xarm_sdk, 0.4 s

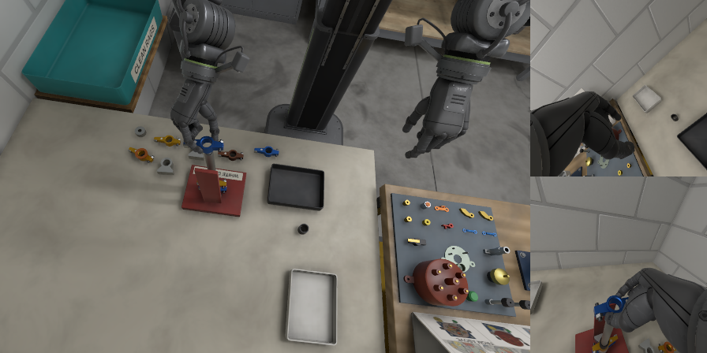R 565 -360 278, 31 37 -88, 77 -64 0, 13, tips 14 22 104, 14 57 105, 6 38 52, -9 36 47, -18 35 43. L 543 1 360, 0 0 -100, -100 0 0, 26, tips 12 -13 105, 13 -65 105, 5 -37 62, -9 -34 56, -18 -33 50. Base. Camera 823 -266 748, -40 5 -91, -11 99 11
right.set_servo_cartesian([565.3, -360.4, 278.3, 179.9, -28.9, 50.1])
right.set_gripper_position(141)
right.move_thumb(13.7, 21.5, 104.1)
right.move_index(13.7, 56.9, 105.3)
right.move_middle(5.6, 38.0, 52.2)
right.move_ring(-8.5, 36.2, 46.8)
right.move_little(-18.3, 34.9, 42.6)
left.set_servo_cartesian([543.4, 0.7, 359.8, -180.0, 0.0, -89.7])
left.set_gripper_position(269)
left.move_thumb(12.2, -12.9, 104.5)
left.move_index(12.9, -65.3, 105.2)
left.move_middle(5.2, -36.8, 62.3)
left.move_ring(-8.5, -34.0, 55.6)
left.move_little(-18.0, -33.0, 49.8)
base.move(0.0, 0.0, 0.0)

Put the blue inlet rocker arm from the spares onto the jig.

right.set_servo_cartesian([564.0, -359.1, 249.2, 180.3, -27.7, 46.5])
right.set_gripper_position(0)
right.move_thumb(14.8, 35.5, 100.1)
right.move_index(15.3, 42.0, 101.1)
right.move_middle(5.6, 38.0, 52.1)
right.move_ring(-8.7, 36.1, 46.7)
right.move_little(-18.0, 34.9, 42.6)
left.set_servo_cartesian([543.3, 0.7, 359.8, -180.0, 0.0, -89.7])
left.move_index(12.9, -65.4, 105.2)
left.move_middle(5.2, -36.8, 61.6)
left.move_ring(-8.6, -33.8, 54.9)
left.move_little(-17.7, -33.1, 49.8)
base.move(-0.1, 0.0, 0.0)
